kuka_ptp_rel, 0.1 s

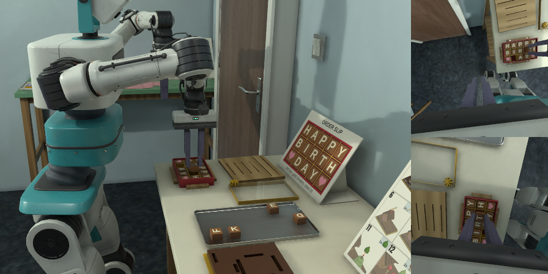R joints 105 9 -111 105 -80 68 -7, 362 11 59, 0 0 -100, -99 -15 0, 26. L joints 146 70 -118 141 -59 93 76, 260 260 218, 0 0 -100, 16 -99 0, 14. Torso joints 379. Base. Camera 335 -1200 562, 5 94 -33, 100 -5 2

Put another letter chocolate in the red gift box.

R: PTP_REL {A1 -0.13, A2 -0.04, A3 -0.06, A4 -0.03, A5 -0.14, A6 -0.06, A7 -0.22}
R: GRIP(23.2)
